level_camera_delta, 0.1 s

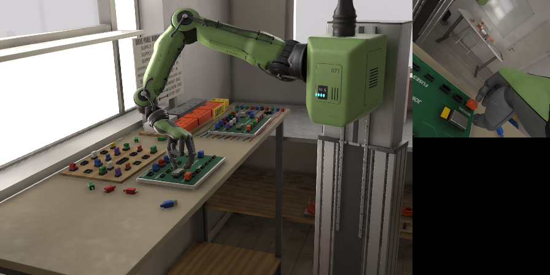R -92 482 1280, 1 95 -31, 87 -16 -47, 23, tips 14 28 124, 23 66 125, 6 66 125, -10 40 61. Base. Camera 545, -1 30 95, 100 4 0

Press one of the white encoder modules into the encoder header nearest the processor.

R465500501487523503501t500500500i500501500m500501500r500500504 B500500500
